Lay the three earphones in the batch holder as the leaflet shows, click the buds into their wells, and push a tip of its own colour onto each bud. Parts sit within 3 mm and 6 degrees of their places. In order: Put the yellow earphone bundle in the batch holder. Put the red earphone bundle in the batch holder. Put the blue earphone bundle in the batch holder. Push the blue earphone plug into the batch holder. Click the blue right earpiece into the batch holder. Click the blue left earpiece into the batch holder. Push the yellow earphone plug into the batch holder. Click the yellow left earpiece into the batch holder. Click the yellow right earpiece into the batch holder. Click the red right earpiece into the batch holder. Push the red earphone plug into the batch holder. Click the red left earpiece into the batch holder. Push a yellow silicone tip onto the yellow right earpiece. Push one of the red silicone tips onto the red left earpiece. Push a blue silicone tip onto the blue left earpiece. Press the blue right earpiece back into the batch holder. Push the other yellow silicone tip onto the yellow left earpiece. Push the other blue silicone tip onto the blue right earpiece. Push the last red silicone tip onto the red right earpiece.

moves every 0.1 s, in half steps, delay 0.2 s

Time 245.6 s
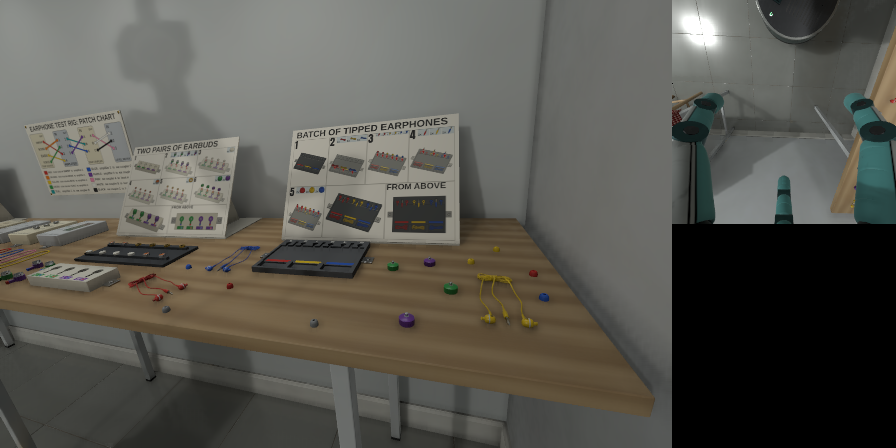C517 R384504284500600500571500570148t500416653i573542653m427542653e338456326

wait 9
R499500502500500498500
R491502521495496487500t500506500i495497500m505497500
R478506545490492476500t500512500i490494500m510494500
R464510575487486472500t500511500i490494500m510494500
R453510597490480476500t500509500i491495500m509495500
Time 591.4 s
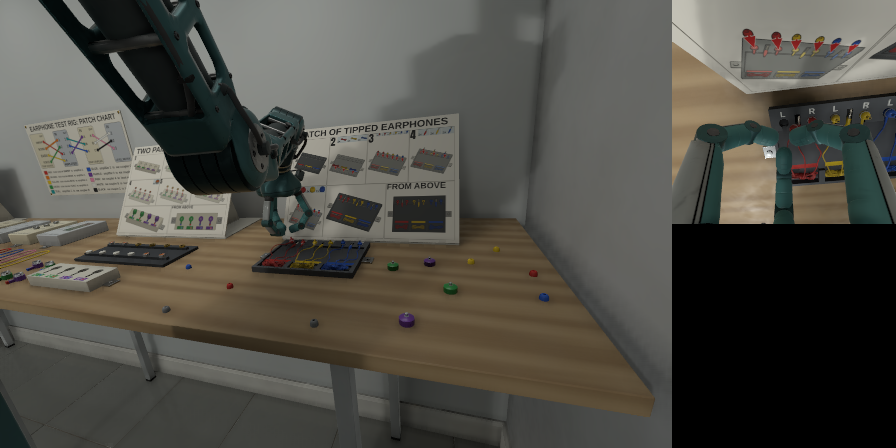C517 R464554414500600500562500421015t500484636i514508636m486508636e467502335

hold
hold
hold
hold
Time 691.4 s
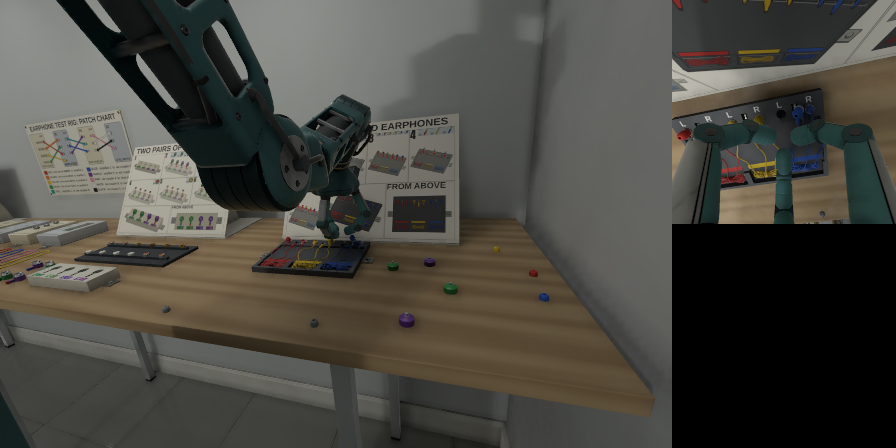C517 R496553401500600500550500413019t500482637i515509637m485509637e479506326

hold
hold
hold
hold
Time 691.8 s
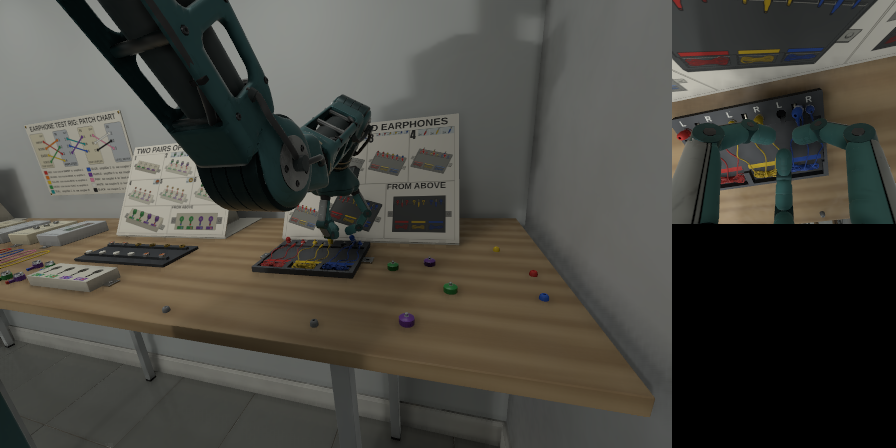C517 R496553401500600500550500413022t500481637i517510637m484509637e479506326

hold
hold
hold
hold
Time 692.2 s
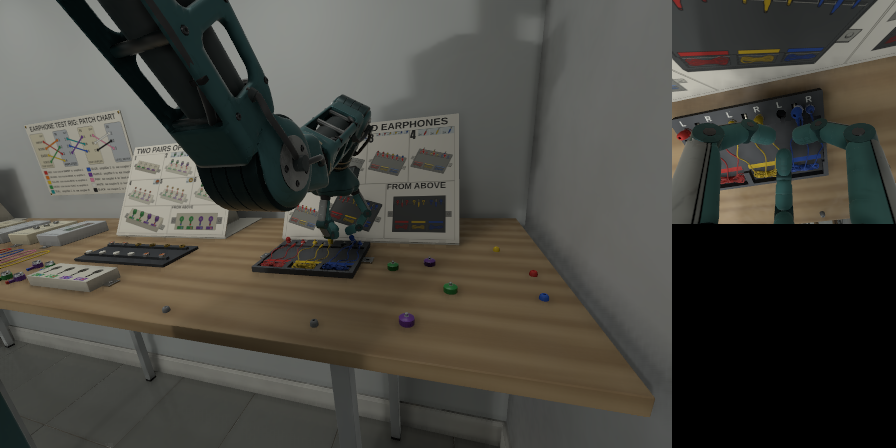C517 R496553401500600500550500413022t500481637i517510637m484509637e479506326

hold
hold
hold
hold
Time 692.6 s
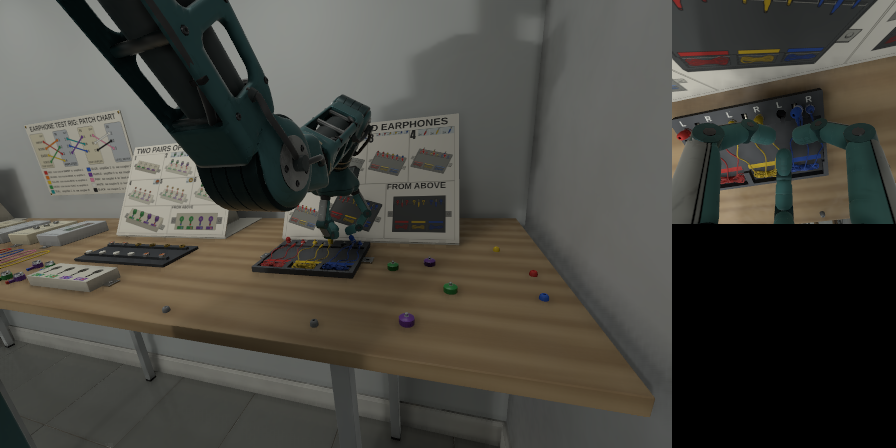C517 R496553401500600500550500413022t500481637i517510637m484509637e479506326

hold
hold
hold
hold
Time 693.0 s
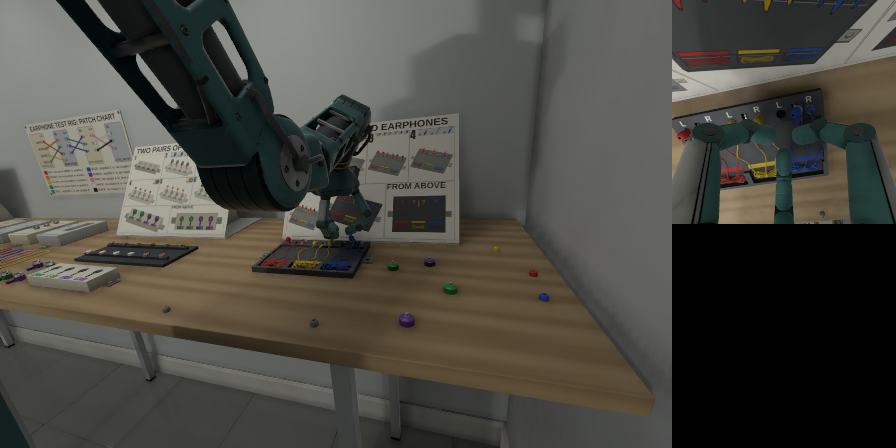C517 R496553401500600500550500413022t500481637i517510637m484509637e479506326

hold
hold
hold
hold
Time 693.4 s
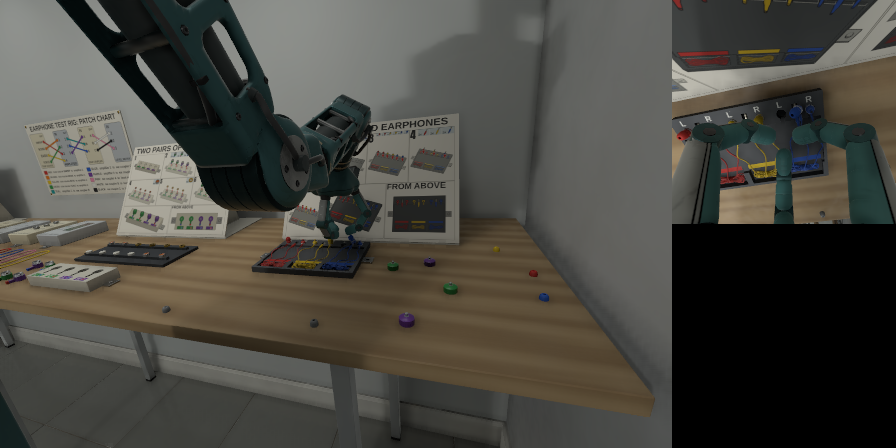C517 R496553401500600500550500413022t500481637i517510637m484509637e479506326

R501498496
R502490477
R505482455
R506478445
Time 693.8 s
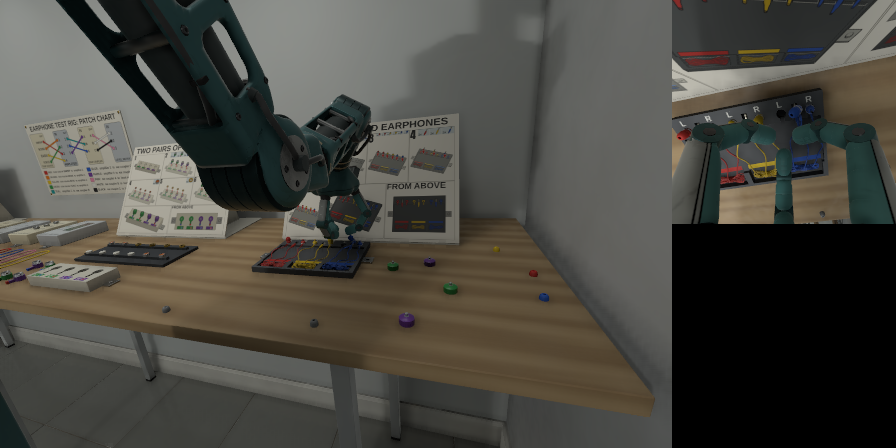C517 R496553401500600500550500413022t500481637i517510637m484509637e479506326

R507478449
R506482457
R503488470
R502494485
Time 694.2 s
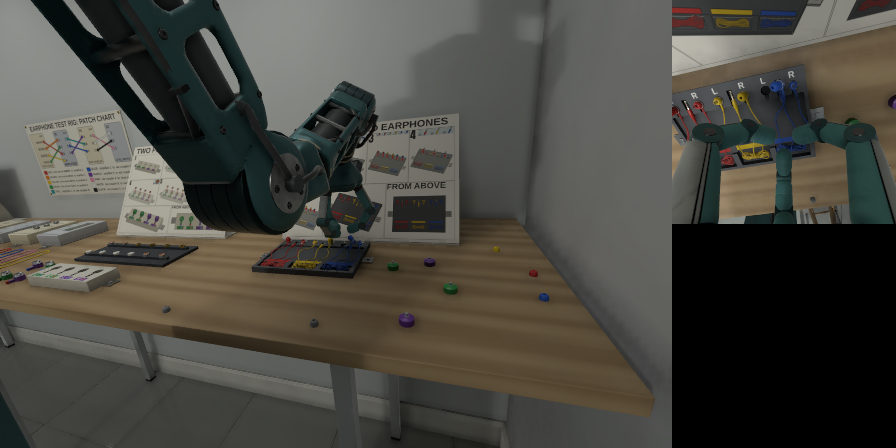C517 R497549391500600501550501413022t500481637i517510637m484510637e478510319

hold
hold
R500500500
hold
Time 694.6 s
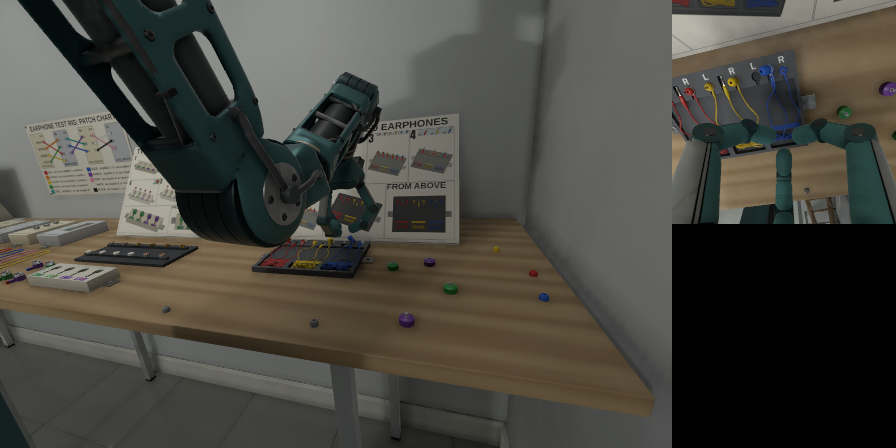C517 R498547387500600500550500413022t500481637i517510637m484510637e477511316

hold
hold
hold
hold
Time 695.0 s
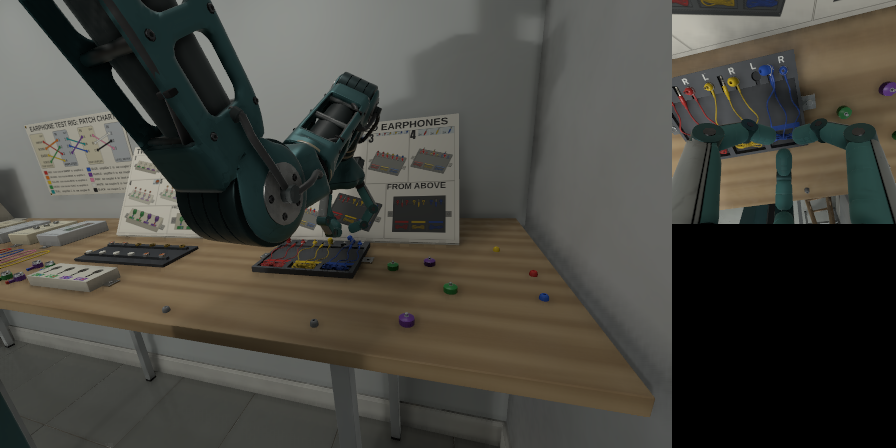C517 R498547387500600500550500413022t500481637i517510637m484510637e477511316

hold
hold
hold
hold
